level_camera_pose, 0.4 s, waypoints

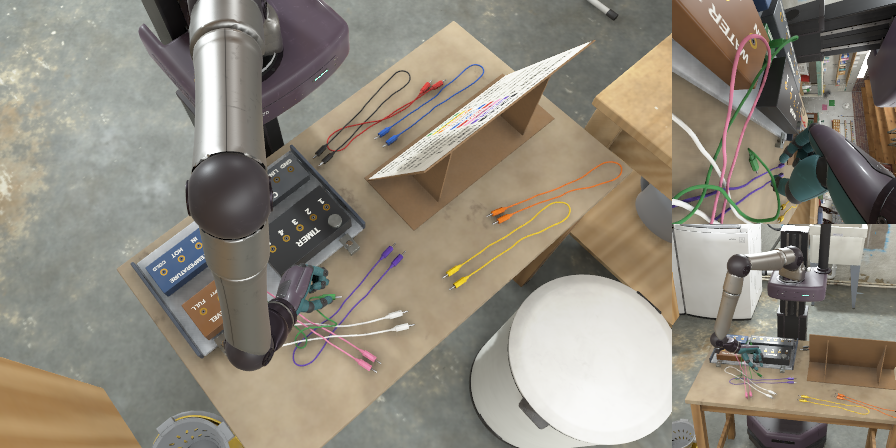R -78 1102 319, 67 73 13, -17 -2 98, 10, tips 15 29 125, 15 64 125, 6 43 74, -10 40 66, -21 39 59. Base. Camera 1149, -5 92 38, 100 5 0
R481775330567573513483498598010t500500500i500500500m500500500r500500500l500500500 B500500500

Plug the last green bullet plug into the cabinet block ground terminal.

R480782330579557523476494597010r499500500
